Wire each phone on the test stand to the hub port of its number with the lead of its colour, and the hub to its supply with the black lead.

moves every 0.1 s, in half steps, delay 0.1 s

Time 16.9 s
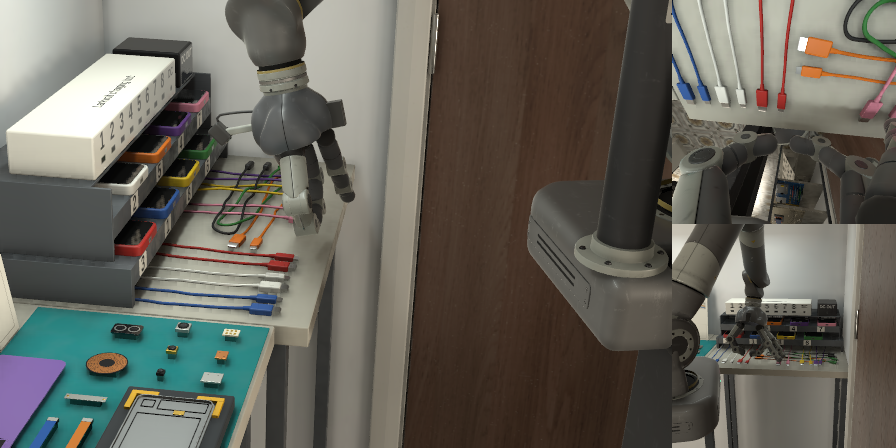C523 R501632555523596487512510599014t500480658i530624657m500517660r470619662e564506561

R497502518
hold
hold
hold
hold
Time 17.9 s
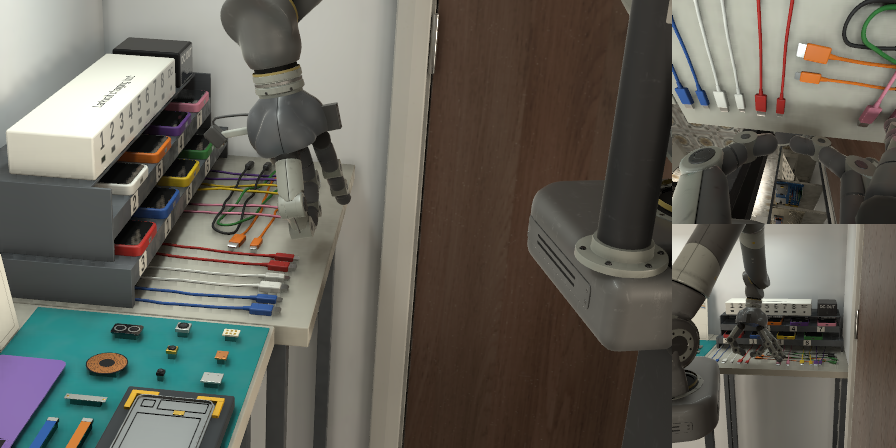C523 R500634551523596487512510599014t500480658i530624657m500517660r470619662e562506559

R501520494
Ri500498502
R501506497i500498502
R503504489i500498502
R504502481i500498502e502502503
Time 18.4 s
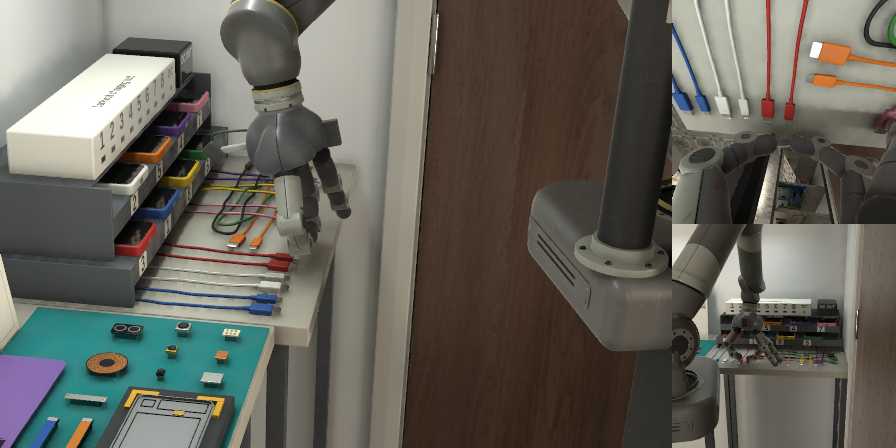C523 R500637549523597488513509599014t500480658i530626655m500517660r470619662e561507559

R508502471i500498502
R511502472
R513500475
R514498484
R510486494i500496504
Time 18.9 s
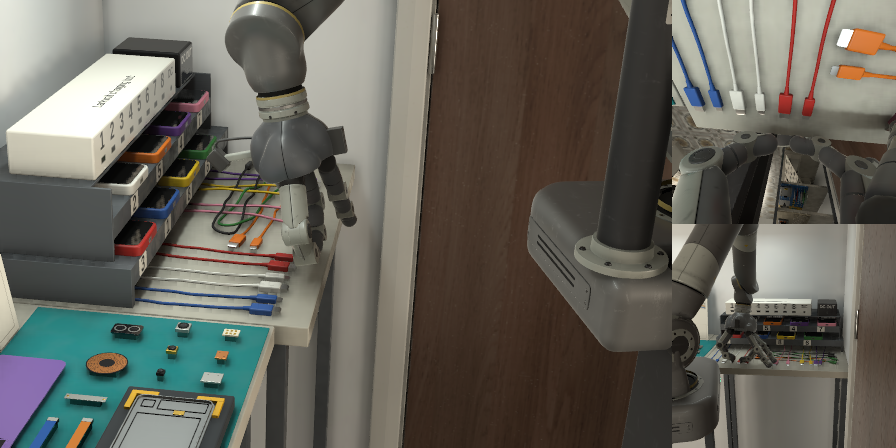C523 R503637543523597488513509599014t500480658i530628654m500517660r470619662e562505557

R503472505i500496504
R496474528
R490486549i500500501
R488496557
R491500553
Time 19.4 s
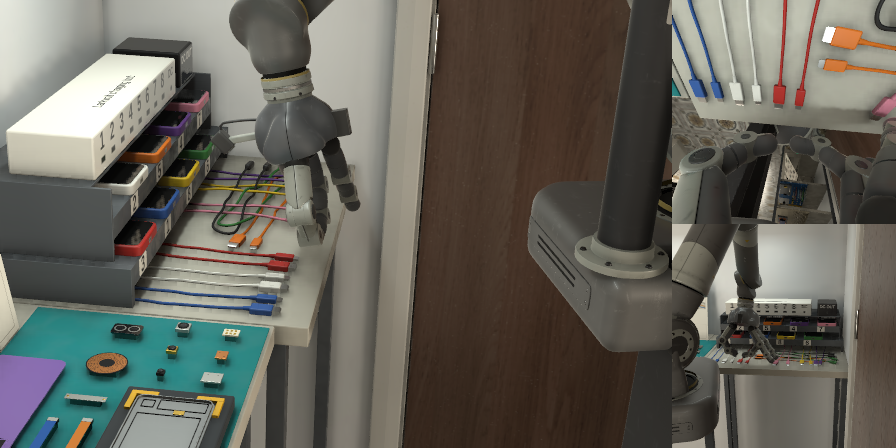C523 R502632549523597487513510599014t500480658i530625657m500517660r470619662e564505559

R493500542
R494500532i500501499
R497500518
hold
hold
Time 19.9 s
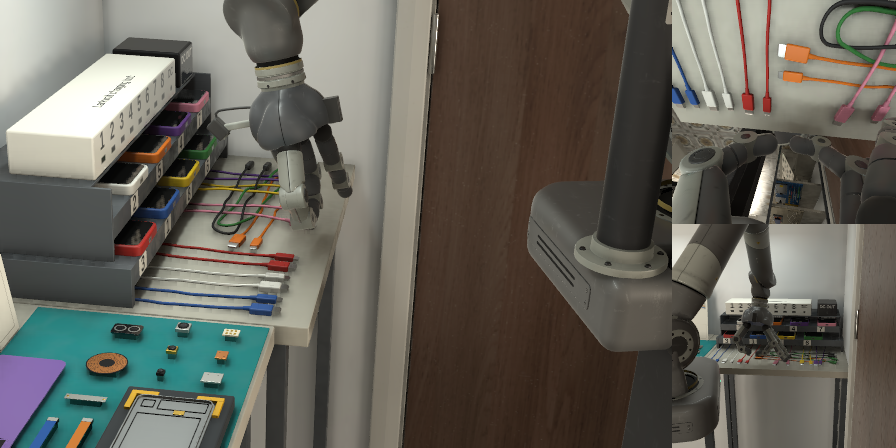C523 R500632558523596487513510599014t500480658i530623658m500517660r470619662e564506562

hold
hold
R490500485
R479500471498500501500
R478508469
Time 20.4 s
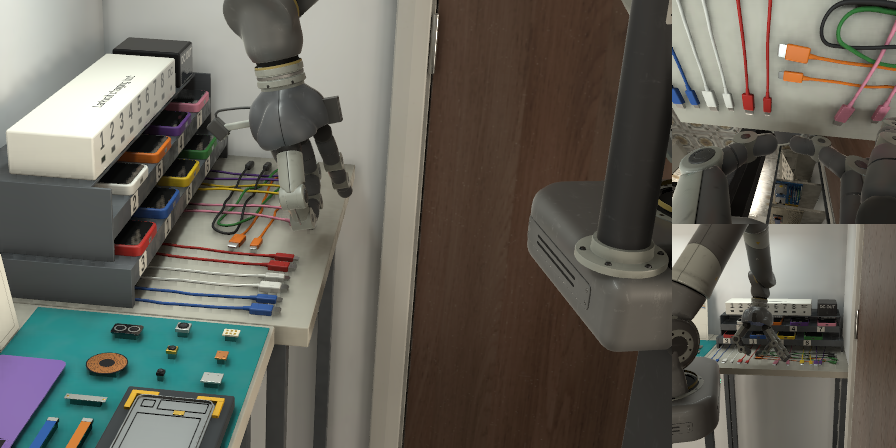C523 R499632556523596487513510599014t500480658i530623658m500517660r470619662e562507561

R485516476497500499500
R493520488
R498520497
hold
hold
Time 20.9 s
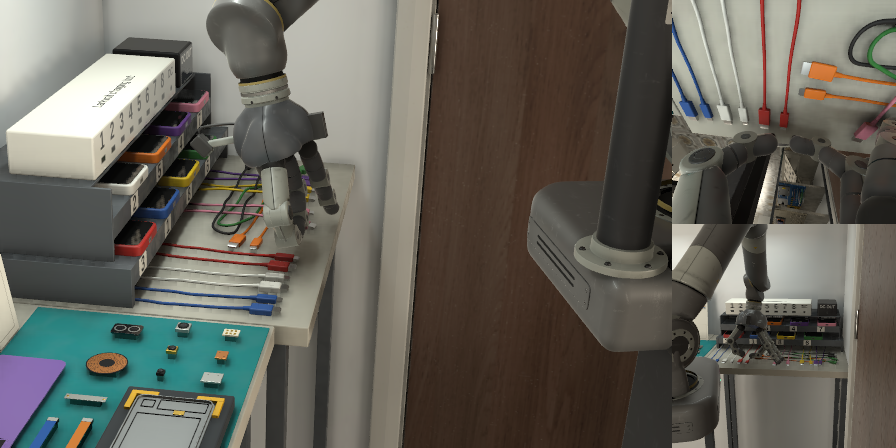C523 R496636552523596485513512598014t500480658i530623658m500517660r470619662e559510561

R506500494
R511500488
R513500483
R512500481
R511500484
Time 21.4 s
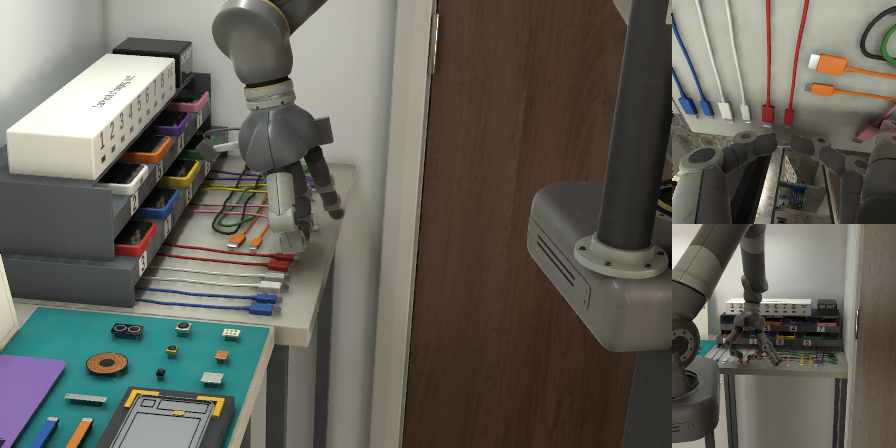C523 R498637549523596485513512598014t500480658i530623658m500517660r470619662e560508560

R509496487
R502484496i500502498e510494501
R497474507e511492503
R491476527e507498507
R485484545
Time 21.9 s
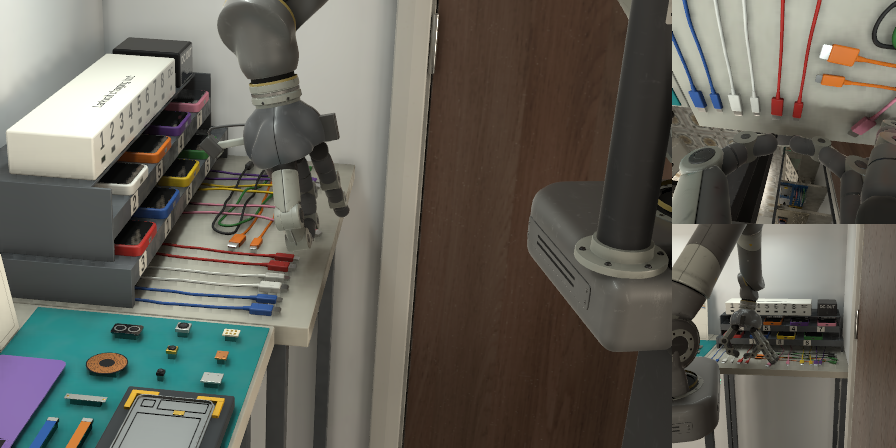C523 R499633548523596486513512599014t500480658i530623659m500517660r470619662e562507560

R485494552
R486498549
R488500541
R493500530
R496500517
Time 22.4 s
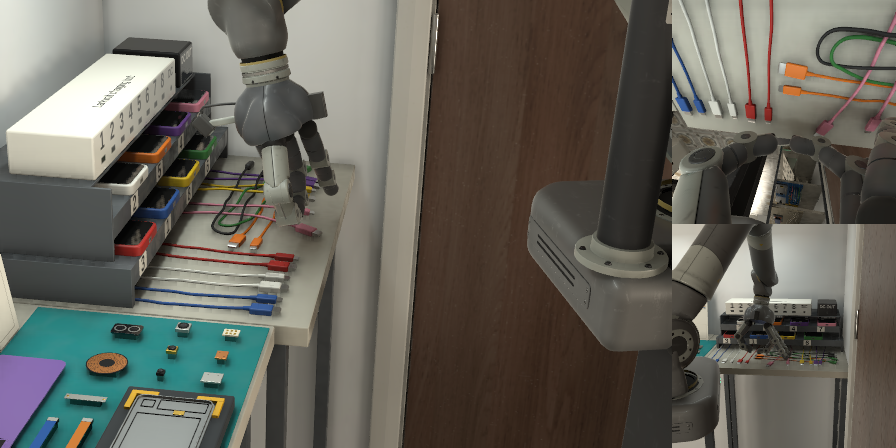C523 R495631560523596485513512598014t500480658i530623659m500517660r470619662e561510564

hold
hold
hold
hold
R499512498
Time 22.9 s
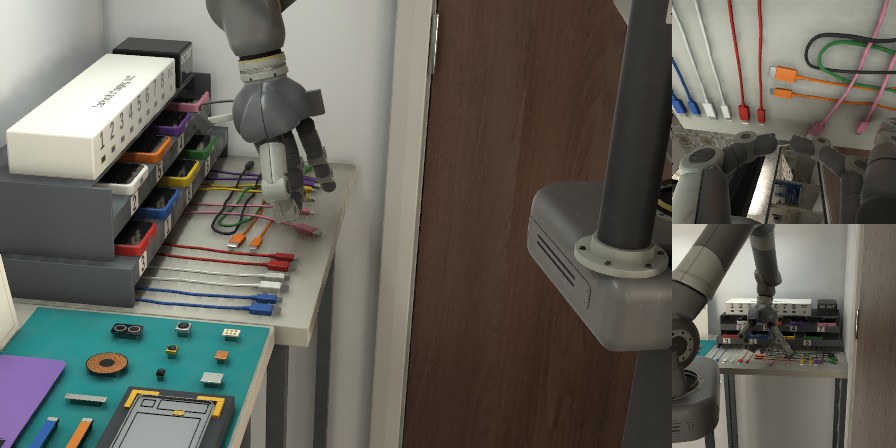C523 R495631562523596485513512598014t500480658i530623659m500517660r470619662e561510564

R499524498
R499524498
R500518500
hold
R502502499
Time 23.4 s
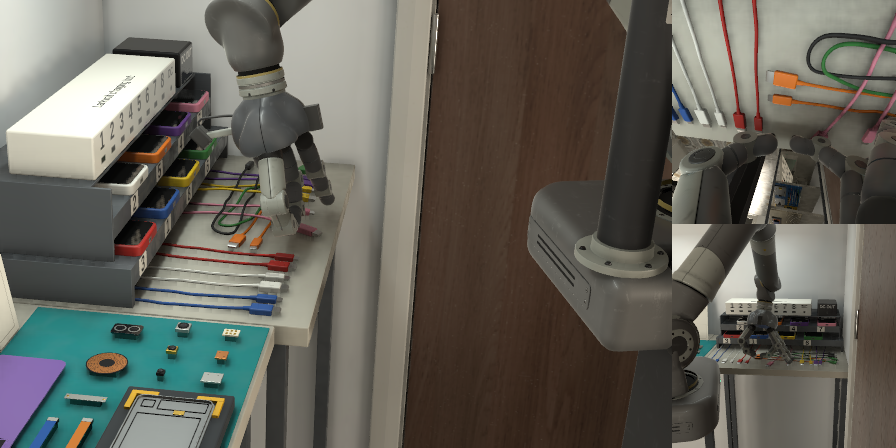C523 R495636561523596485513512598014t500480658i530623659m500517660r470619662e559512565

R509500492
R515500483
R519500474
R517500471
R515500474
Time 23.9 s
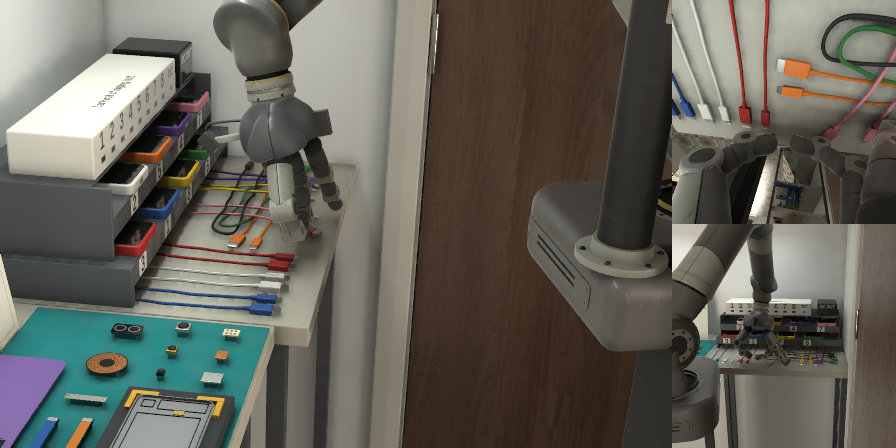C523 R498637556523596486513512598014t500480658i530623659m500517660r470619662e561509563

R512496481
R503482493
R495468510
R488474538
R484488562
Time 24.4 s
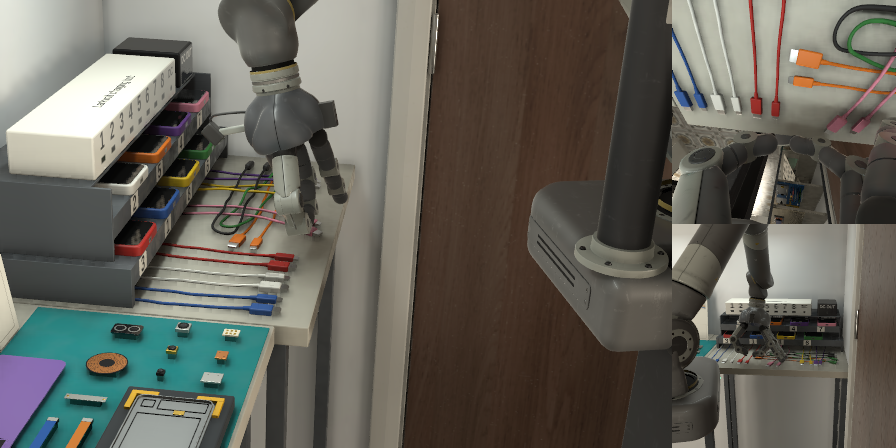C523 R498632558522596486513512599014t500480658i530623659m500517660r470619662e563507562

R483498570
R483500567e493524530
R487506555e494522528
R491514541e491520520
R494520520
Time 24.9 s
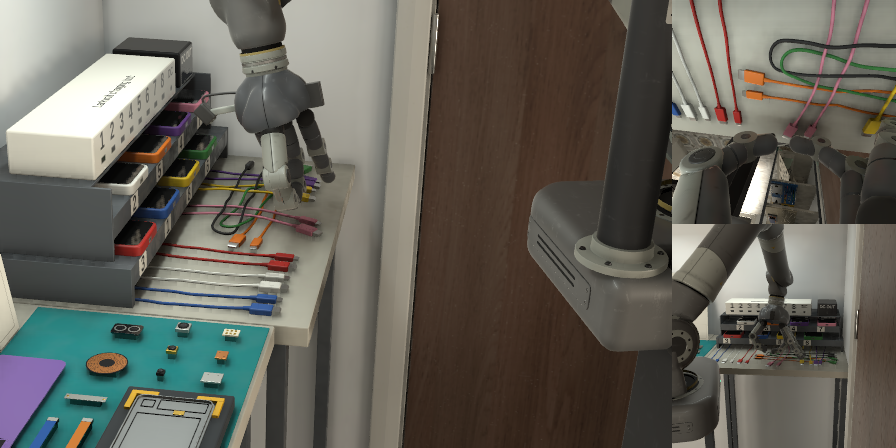C523 R494633574523596485513512598014t500480658i530623659m500517660r470619662e560513569

R499520506
R500512500
R501502497
R506500491
R517500485
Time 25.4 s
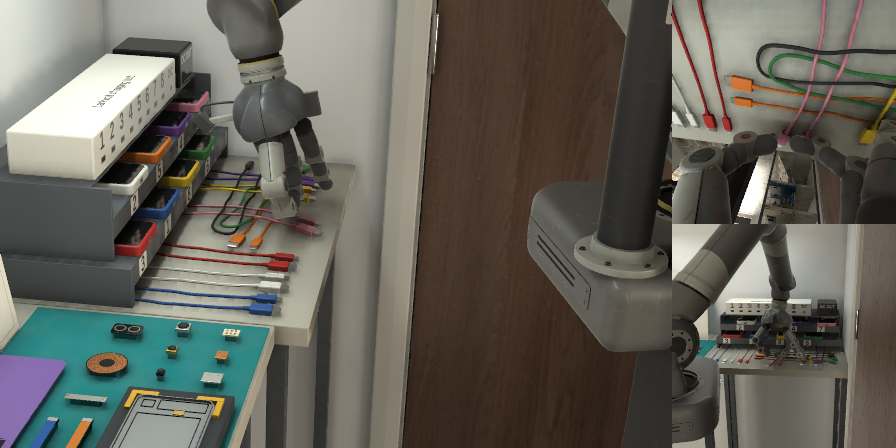C523 R494636574523596485513512598014t500480658i530623659m500517660r470619662e560515570

R522502479
R523502473i500503497
R523502469
R524500466
R522502467i500504496
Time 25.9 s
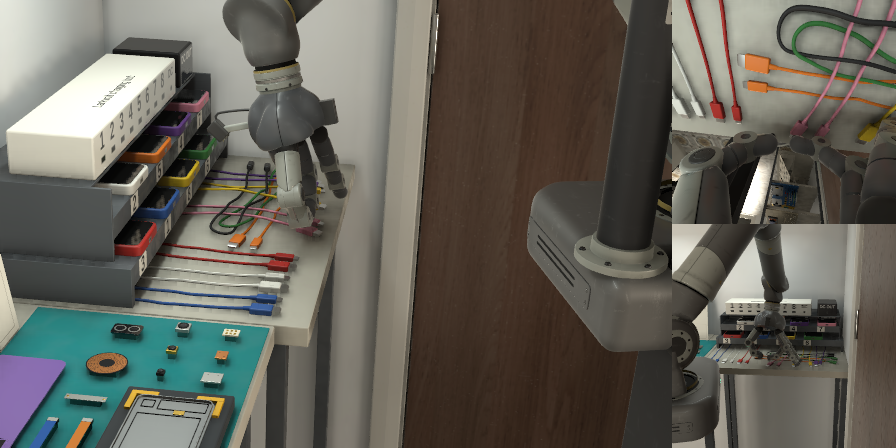C523 R500636566523596486513512599014t500480658i530623658m500517660r470619662e563510567

R517502471i500503497
R513502475i500503496
R508498483i500504496
R503484493
R497472507i500506494
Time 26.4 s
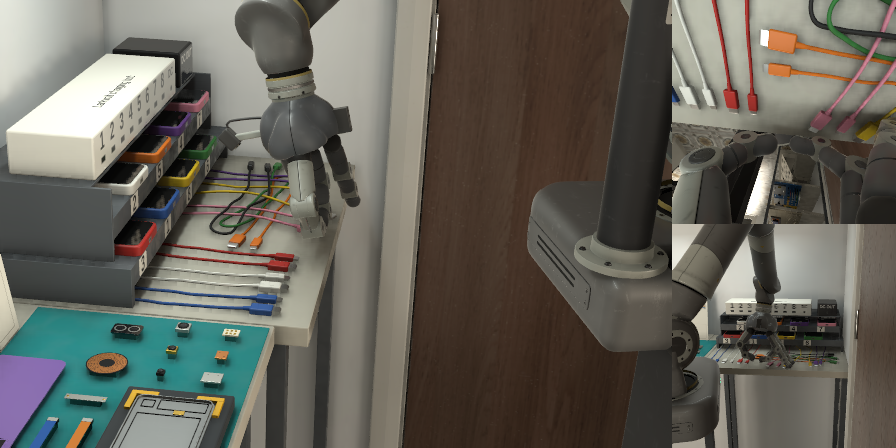C523 R503635561523596486513512599014t500480658i530624658m500517660r470619662e565507564

R488476526i500504496
R483484544i500502498
R480492558
R477496562
R480498558
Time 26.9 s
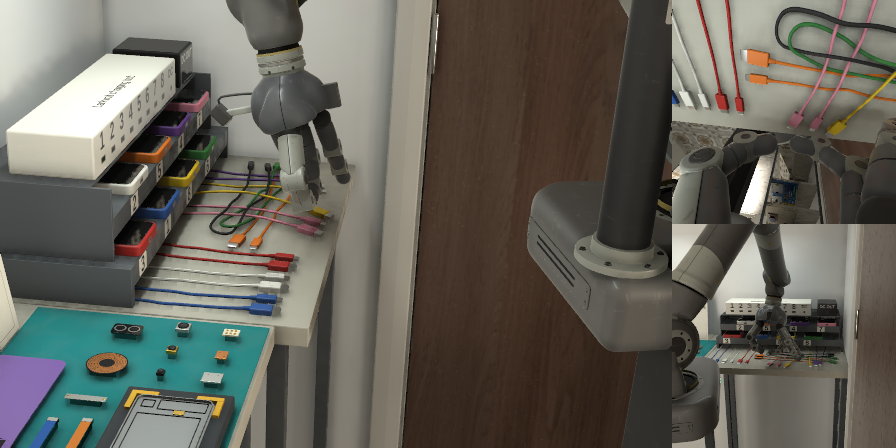C523 R498631573523596485513512598014t500480658i530624658m500517660r470619662e564510567

R481500549i500502498e492522524
R486500537
R491500527
R494498513
hold
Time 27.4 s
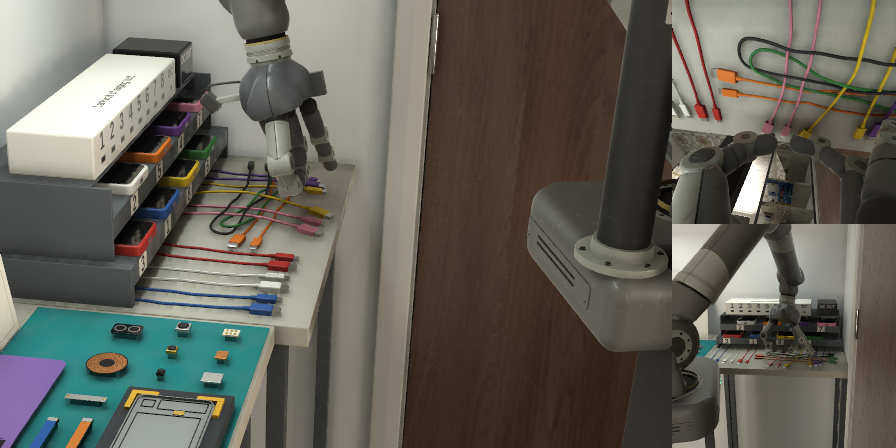C523 R495631582523596485513512598014t500480658i530624658m500517660r470619662e562514572

hold
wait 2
R517510497
R532520494
R526524496
R509522499
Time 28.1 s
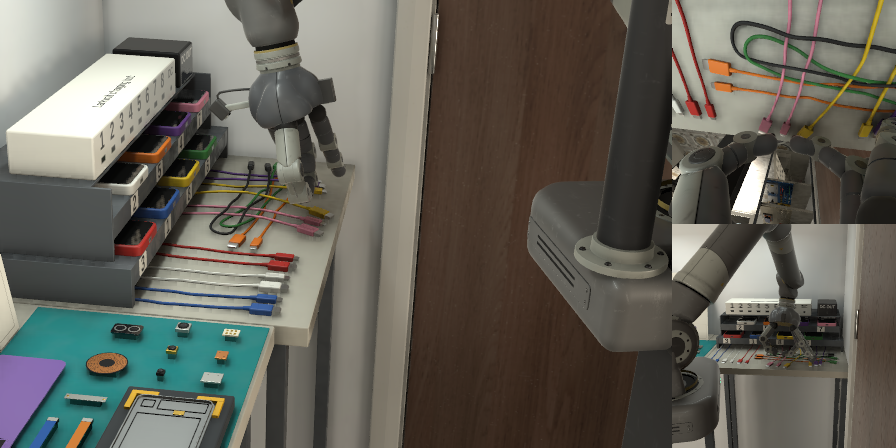C523 R499634581523596485513512598014t500480658i530624658m500517660r470619662e563513572

R500516500i500502498
R502506499i500502498
R505504490i500502498
R509504480
R511502469
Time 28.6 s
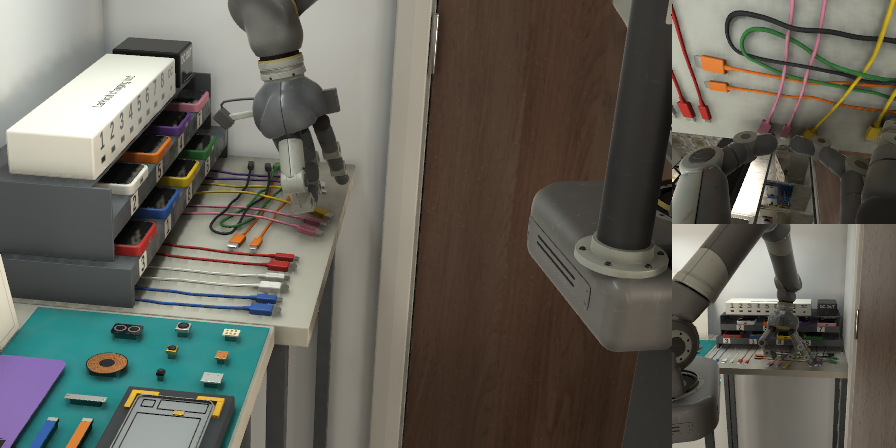C523 R500636579523596487513511599014t500480658i530626656m500517660r470619662e563512571

R511500465
R508500464
R507502465i500500499
R505502471i500502498
R505498478i500498501
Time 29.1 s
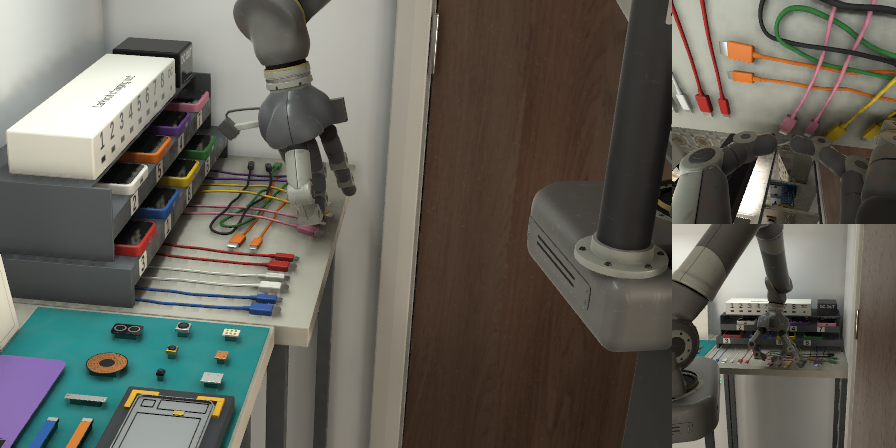C523 R502637570523596486513511599014t500480658i530624658m500517660r470619662e564510568

R499486491i500501498
R495476503i500503496
R490476522i500505495
R487482539i500505495
R484490550
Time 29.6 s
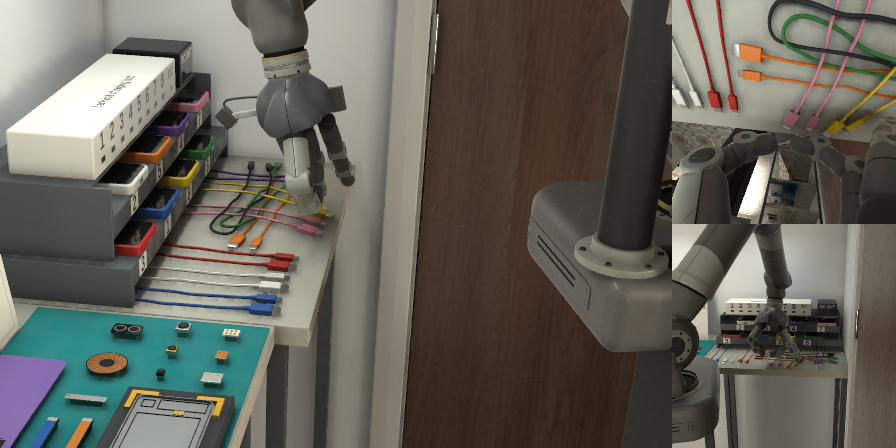C523 R501632573523596486513512598014t500480658i530620661m500517660r470619662e565509567

R482496554
R483498548e493522526
R485498545i500505496
R489500535
R492500524
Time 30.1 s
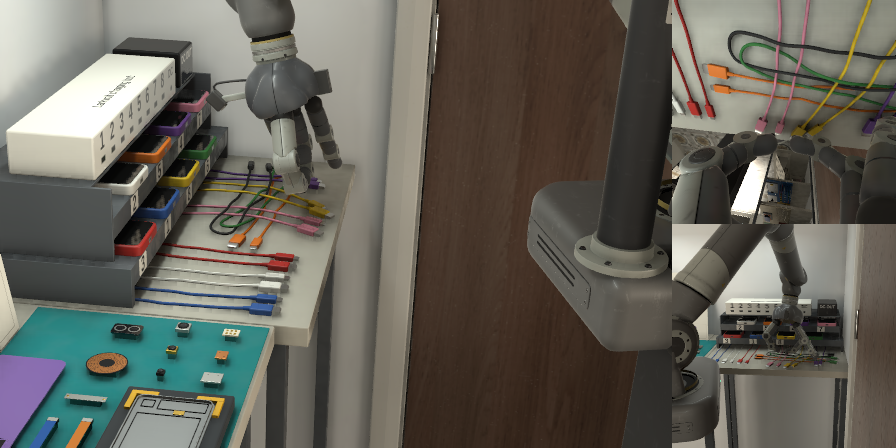C523 R496631586523596485513512598014t500480658i530622660m500517660r470619662e562515573

R496500512
hold
Ri500502498
hold
hold
R511500503506516501500
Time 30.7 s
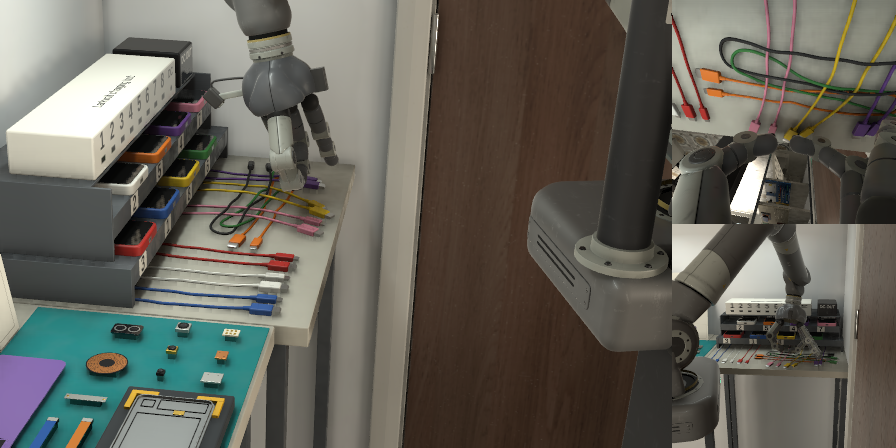C523 R495631588523596485513512598014t500480658i530623659m500517660r470619662e562515574

R523500507510532501500i500503497
R531500509512542500500
R532500510513548499500
R531500511514548496500
R529500508513542494500
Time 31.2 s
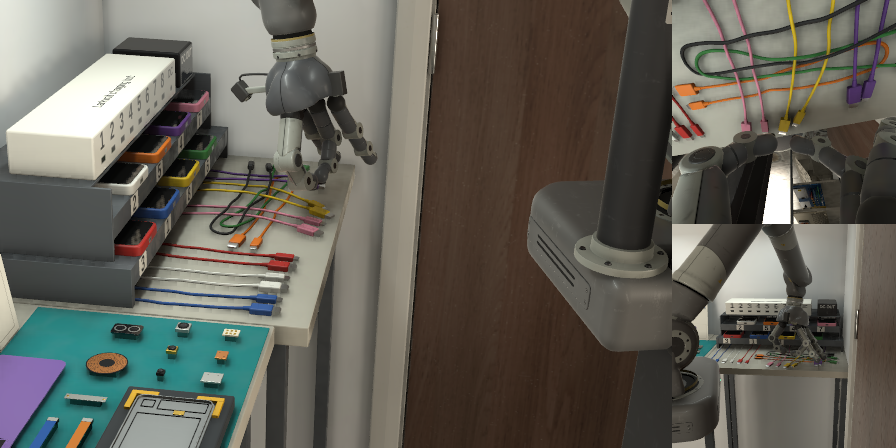C523 R503631590519598488550501587014t500480658i530622659m500517660r470619662e567509569

R523502507510534496500
R518502505508524497500
R509500504503512498500
hold
hold
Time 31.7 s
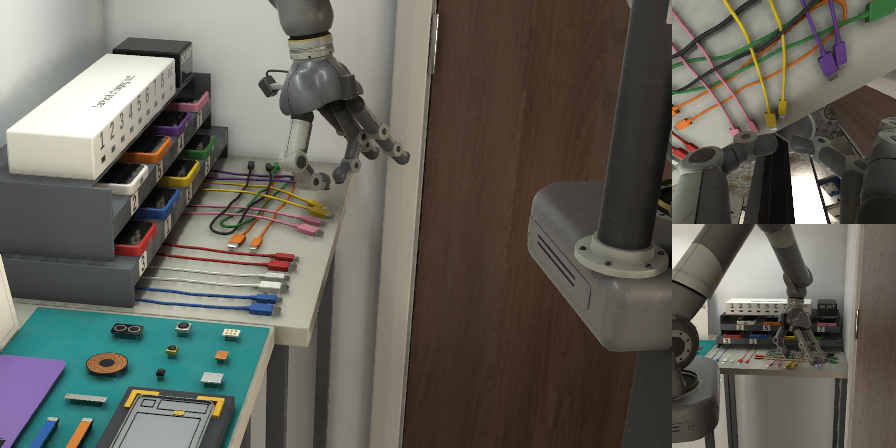C523 R507632591519598490566495575014t500480658i530622659m500517660r470619662e568507567

hold
hold
R491506508
R482512516500502500500
R476518522
R476520522500502500500
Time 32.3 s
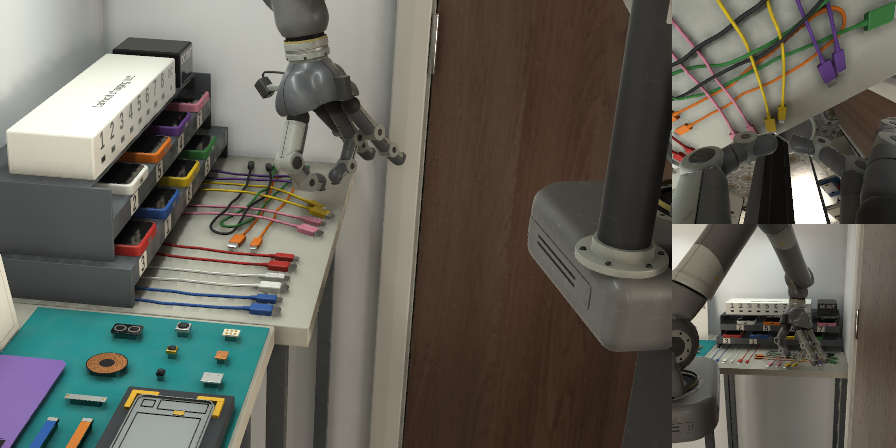C523 R504633594519598490566495575014t500480658i530622659m500517660r470619662e565510570

R479522520500502500500
R483524515
R489526509
R498524504
R501518502501502502500
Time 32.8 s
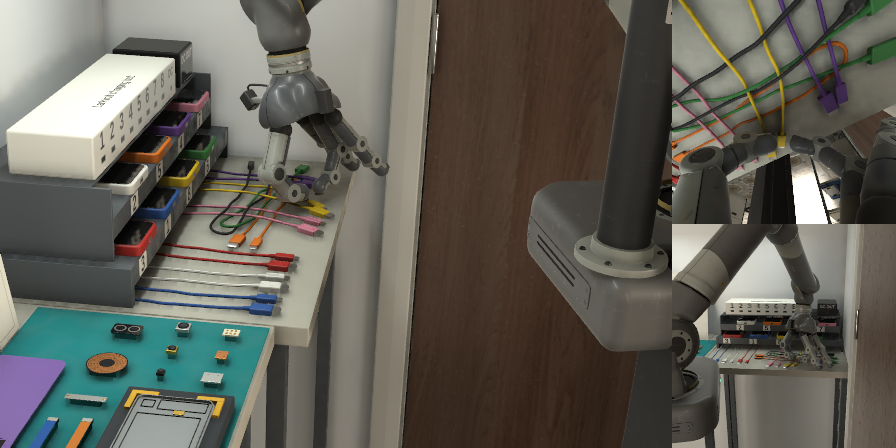C523 R499640598519598489567495574014t500480658i530622659m500517660r470619662e560516573

R500512500
R501508502
hold
hold
hold
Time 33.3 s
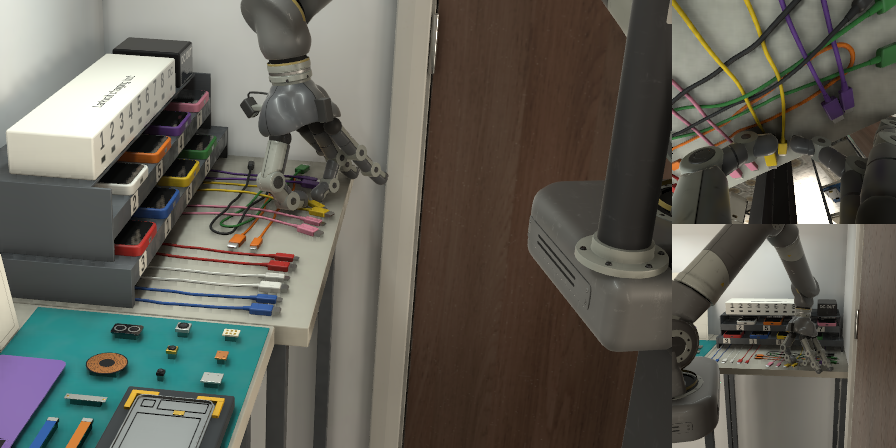C523 R499642598518598489568496574013t500481657i530622659m500517660r470619662e560516573

R501506502
Rt500499502
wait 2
R501502502t500504501i500502498m500495500
R501500502
Rm500495500
R504502502t500504500m500495500
Rt500504500m500498500
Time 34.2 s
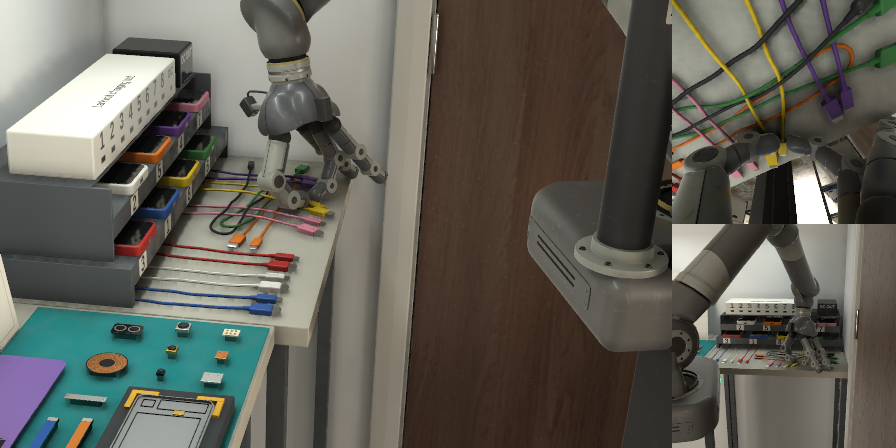C523 R499641598518598490568495574006t500483658i530621660m500512660r470619662e561516573

Rt500502499m500495498
Rt500503498i500501499m500494497r500504497
Rr500503498
Ri500499500r500502499
Rt500504498m500493497r500499501
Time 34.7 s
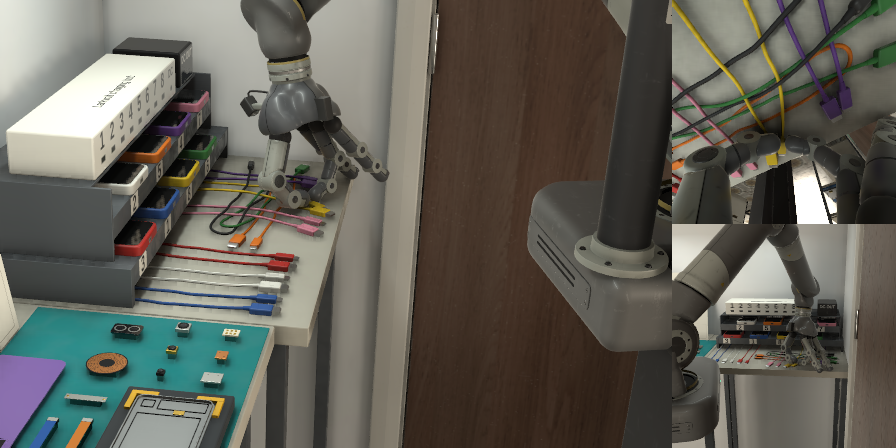C523 R499641598518598490568495573005t500483658i530619662m500511660r470621660e561516573

R502496499t500505498i500500499m500493496r500498501
R503488498501498497500i500501499m500492496r500498502
R506476491496492486500t500506497i500502499m500491495r500497502
R511468484494486475500i500501499m500490495r500494505
R515474474501466476500t500507496i500499500m500489494r500493505e477502479
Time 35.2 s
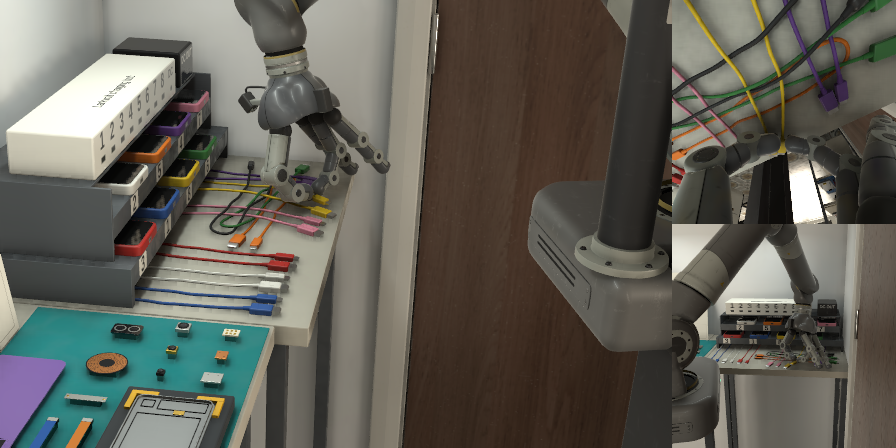C523 R501637596528595489563490577004t500484658i530616664m500511660r470617664e558517571

R518482468511446484500i500497502r500493505e488482462
R509484469522430498500t500508495i500493505m500488493r500497502e507458444
R498486478529422512500i500492505r500496502e532440438
R491486486529418524500t500509495i500495503m500487492e564438462
R485484491526420533500i500497501m500486492r500497502e588444490
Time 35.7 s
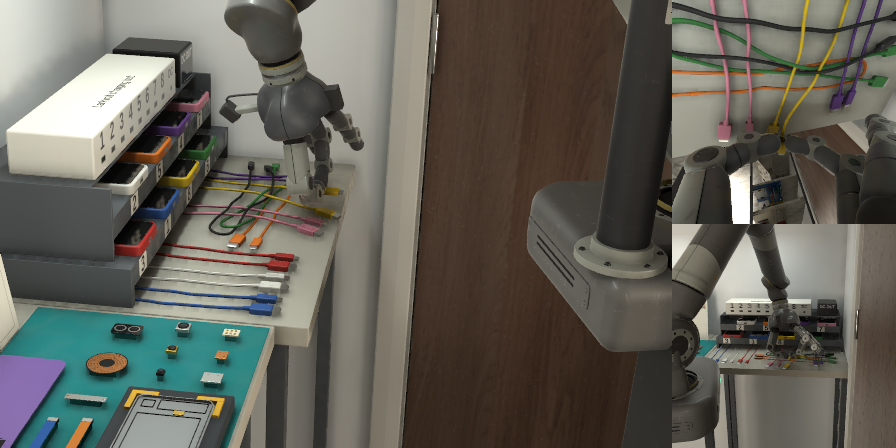C523 R502633591520594527505471596004t500484658i530607670m500511661r470608669e564505560

R482484495519426538500t500510494i500498501m500485491r500497502e588448490
R482486495512432538500r500497502e577454476
R482488495509434537500t500511494i500498501m500484490e569462475
R481488496507426531500e560474486
R479488497506420525500t500512493i500498501m500482489r500498501
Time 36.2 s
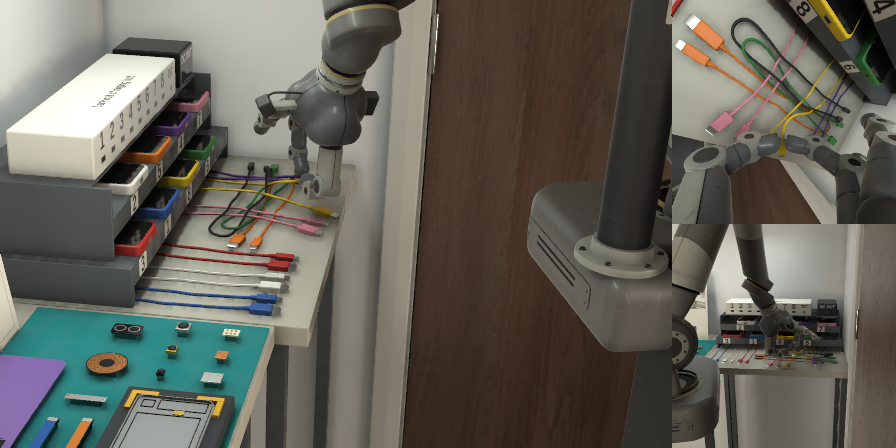C523 R495629590466588534456453577004t500484659i530605671m500511660r470606671e584495556

R483490496505432516500i500498501r500497501
R489494497506452506500t500512492i500497502m500481488
R490496499507464503500t500513492i500497502r500497501
R490496499507468500500t500513491i500497502m500480487r500497501e511504517
R491496501507470500500e520510535
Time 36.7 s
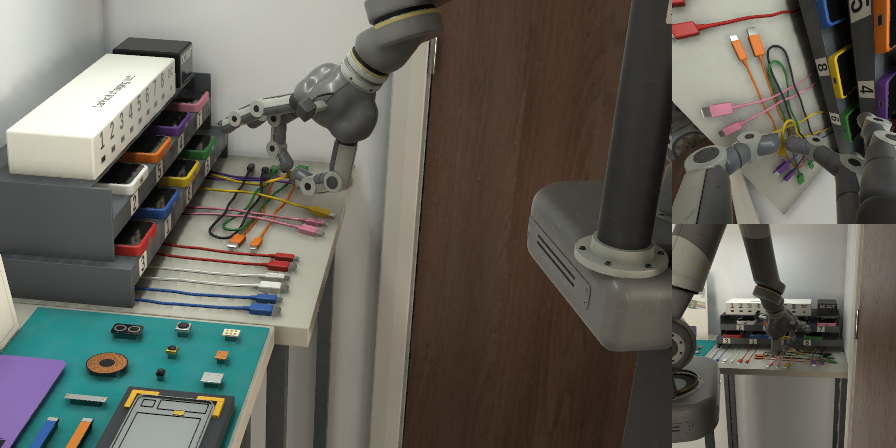C523 R491627589449584519429446546004t500484659i530601673m500511660r470601673e589494558

R491496501507470500500t500514491i500497501m500479486r500497502
R491496501509466499500e538524564
R488496500511462498500t500515490i500497501m500477485r500497502
R487498499511460498500i500497501r500497502
R487498499511460498500
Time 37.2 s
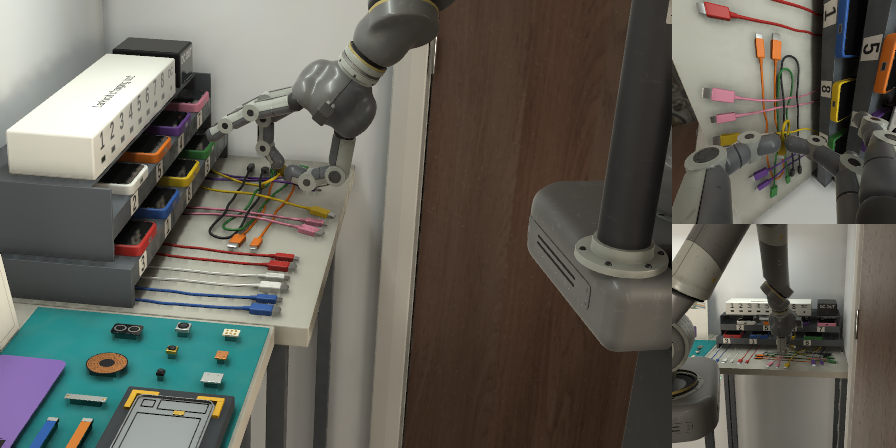C523 R488626588445583509418445515004t500484659i530597675m500511660r470597675e599502577

R486496500513458499500
R485498498517452497500
R485498498520446494500t500516489i500499501r500498500
R485500498522442493500
R482500497526440493500
